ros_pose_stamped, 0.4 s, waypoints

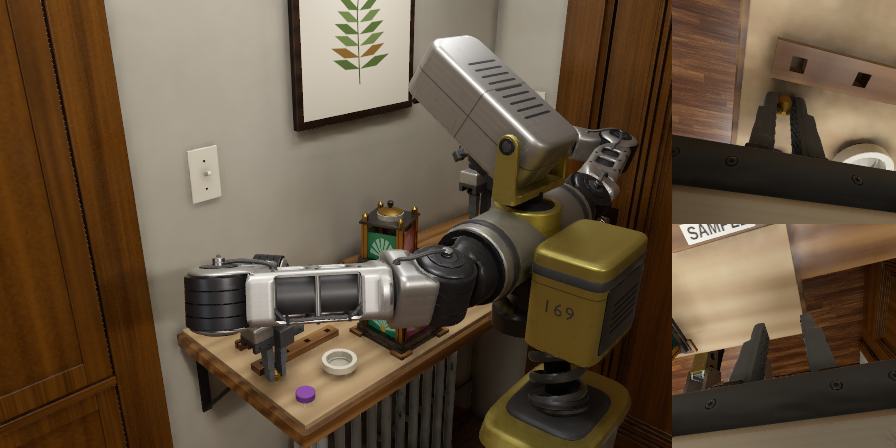R 320 -330 183, 0 1 -100, -5 -100 -1, 33. L 379 262 28, 0 0 -100, -5 -100 0, 15. Base. Camera -369 841 702, 66 -66 -37, -71 -70 -2
right_pose: {position: {x: 0.3199, y: -0.3297, z: 0.1831}, orientation: {x: -1.000, y: 0.027, z: 0.000, w: 0.003}}
right_gripper: {position: 0.0329}
left_pose: {position: {x: 0.3794, y: 0.2617, z: 0.0285}, orientation: {x: -1.000, y: 0.026, z: -0.002, w: 0.000}}
left_gripper: {position: 0.0148}
base: {forward: 0.0000, left: 0.0000, turn_left: 0.000}

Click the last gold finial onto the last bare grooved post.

left_pose: {position: {x: 0.3690, y: 0.2417, z: 0.0661}, orientation: {x: -1.000, y: 0.026, z: -0.002, w: 0.000}}
left_gripper: {position: 0.0000}
base: {forward: -0.0002, left: 0.0000, turn_left: 0.000}
